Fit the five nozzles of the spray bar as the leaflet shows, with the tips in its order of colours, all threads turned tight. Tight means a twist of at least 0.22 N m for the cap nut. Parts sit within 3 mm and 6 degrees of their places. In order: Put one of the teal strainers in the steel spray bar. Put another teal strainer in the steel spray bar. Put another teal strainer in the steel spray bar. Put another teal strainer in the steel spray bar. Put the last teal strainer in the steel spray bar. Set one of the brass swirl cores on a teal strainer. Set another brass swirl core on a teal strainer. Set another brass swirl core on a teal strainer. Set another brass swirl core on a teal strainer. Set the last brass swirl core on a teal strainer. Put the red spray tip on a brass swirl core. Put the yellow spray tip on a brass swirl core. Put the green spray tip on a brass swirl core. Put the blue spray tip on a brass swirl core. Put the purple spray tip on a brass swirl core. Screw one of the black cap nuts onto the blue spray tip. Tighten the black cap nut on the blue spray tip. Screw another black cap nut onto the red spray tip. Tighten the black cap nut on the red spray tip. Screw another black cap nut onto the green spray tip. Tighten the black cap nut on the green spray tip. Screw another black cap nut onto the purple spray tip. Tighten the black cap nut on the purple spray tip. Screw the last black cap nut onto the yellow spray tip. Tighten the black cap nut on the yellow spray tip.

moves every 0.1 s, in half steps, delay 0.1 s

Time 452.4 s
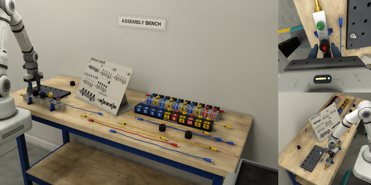C522 R337662654500600500547500588044e331524604

R500498500500466500500
hold
hold
hold
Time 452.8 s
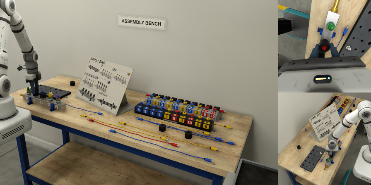C522 R337662654500600500512500599036e331524604

R500500500500510500500
R500500500500550500490
R500500500500596500500
R500498500500622500500
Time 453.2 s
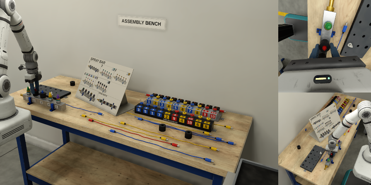C522 R337662654500600500533500594036e331524604

R500498500500628500500
R500498500500630498500
R500498498500630498500
R500498498500630498500
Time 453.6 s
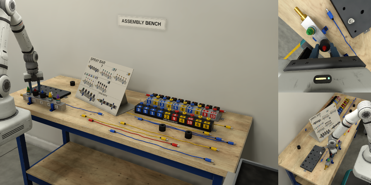C522 R337662654500600500589500545036e332525604

R500498498500630498500
R500498498500630498500
R500498498500630498500
R500498498500630498500
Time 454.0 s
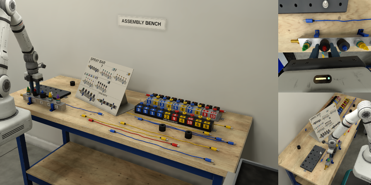C522 R337662654500600500586500449036e332525604

R500498498500630498500
R498498498498630498500
R498498500498630500500
R498498500500628500500
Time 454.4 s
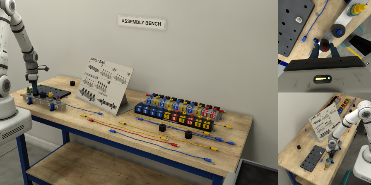C522 R337662654500600500514500401036e331524604

R498498500500628500500
R498498500500630500500
R498498500500626500500
R500498500500602500500
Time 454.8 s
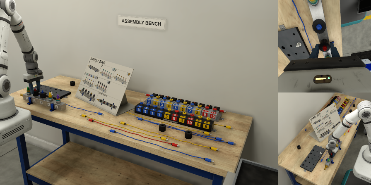C522 R337662654500600500441500419037e331525604

R500498498498572500490
R500498498498546500490
R500498500500530500490
R500498500500516500500
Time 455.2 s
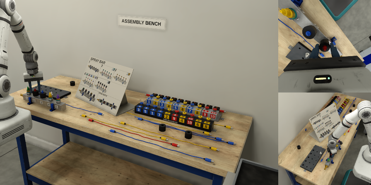C522 R337662654500600500407500463037e331524604

R500498500500508500500
hold
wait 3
R500498500500502500511
hold
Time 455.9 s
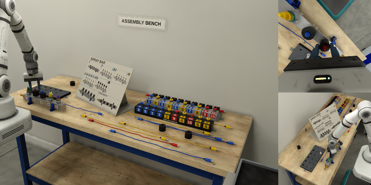C522 R337662654500600500406500467036e331525604

R500496500
hold
hold
hold
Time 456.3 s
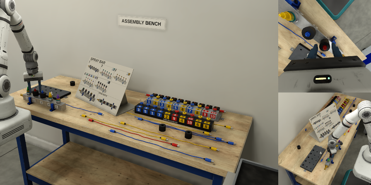C522 R337662654500600500405500468047e331524604

R500492500500494500503
R500476498500484500500
R500458500500466500500
R502446504500448500500
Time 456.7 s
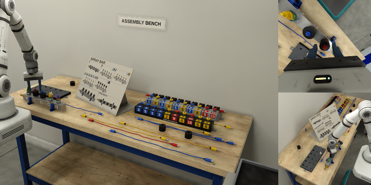C522 R337661654500600500406500465050e331524602

R511448526500434500500
R523458558500424500500
R536472591500420500500
R546484611500418502500
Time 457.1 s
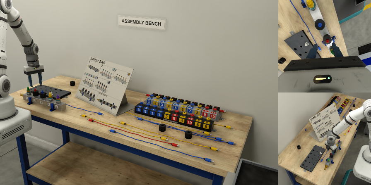C522 R339650659500600500430500429050e331521598

R550492619500418502500
R550498623500418500500
R550504623500418500500
R550510623500418500500
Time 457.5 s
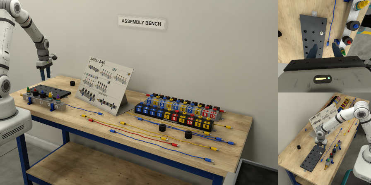C522 R349648682500600500479500402050e336529612

R550514621502420500500
R548518621502418500500
R548522619502418500500
R550530619502418500500
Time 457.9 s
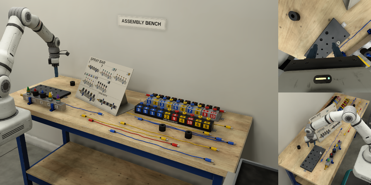C522 R359650706500600500534500406050e342542629

R548538617502418500500
R546546615502418500500
R540554601502422500500
R534564579502426500500
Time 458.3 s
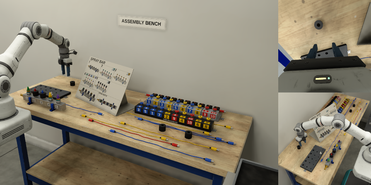C522 R370657729500600500580500439050e348565645

R521560552502438500500
R511546528502454500500
R502526512502472500500
R500510502
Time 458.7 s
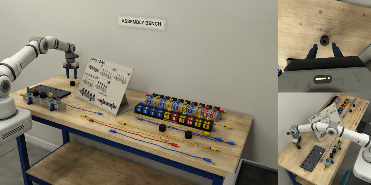C522 R375668740500600500597500475050e352586653

R500502500500496500500
hold
hold
hold
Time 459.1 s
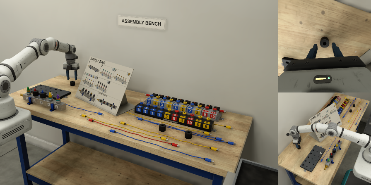C522 R375670741500600500599500484050e352588654

hold
R498510500
R498522500
R498530500
R500530500
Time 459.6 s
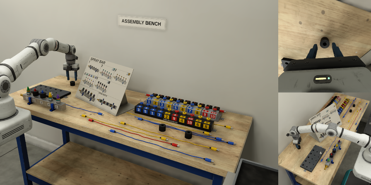C522 R375672741500600500599500484050e352589654

R500524500
R500516500500500498478
hold
R500502500500500500500
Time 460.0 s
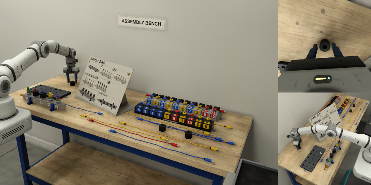C522 R375677741500600500599500484050e352591655

hold
hold
hold
R500498500500498500500
R500482498500486500500
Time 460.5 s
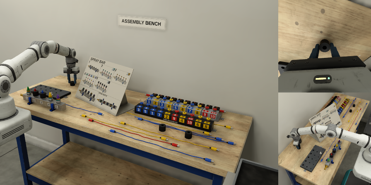C522 R375678741500600500599500484036e352592655

R498462496500470500500
R490428484500444500500
R477406466500422500500
R461400439500406500500
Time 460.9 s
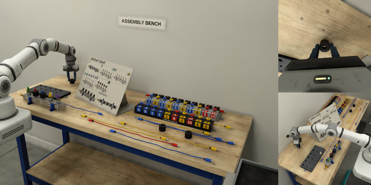C522 R374671740500600500600500504036e351586654

R448414415500398502500
R438434399498394502500
R432448393498394500500
R428462389500394500500
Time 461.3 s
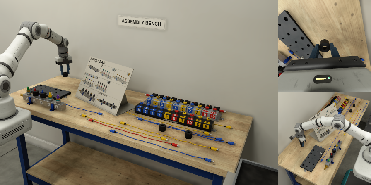C522 R365654725500600500575500566036e345558642

R430470385500394500500
R430480385498394502500
R428486385498394500500
R426492385498394500500
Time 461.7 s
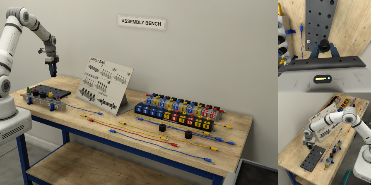C522 R350647703500600501511499599036e337539625

R428494383498394500500
R428500383498394502500
R430504387498394502500
R436510399498398502500
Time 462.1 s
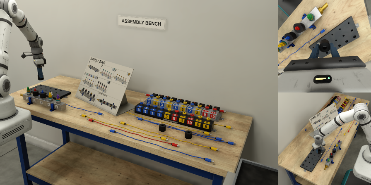C522 R335646681500600501442500582036e330527609

R446512413498408500500
R461514439498430500500
R475512462500452500500
R490508486500476502500
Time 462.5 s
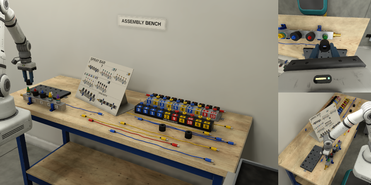C522 R324648663501600500405501532036e325522599

R498504496
hold
R500500500500500500500
hold
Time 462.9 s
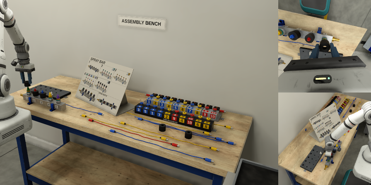C522 R322650661500600500402500522036e325522599

R500506500
R500514500
R500524498
R500532500
R500532500
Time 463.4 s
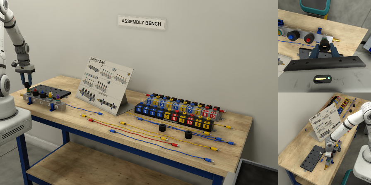C522 R322652661500600500402500522036e325523600

R500530500
R500524500
R500520498
R500516500
